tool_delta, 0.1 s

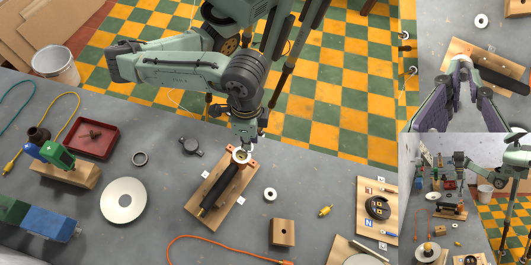R 129 595 286, 19 98 -7, -25 -2 -97, 12. Base. Camera 824, 0 89 47, 100 0 0

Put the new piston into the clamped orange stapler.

R493494509502500498488 B500500500
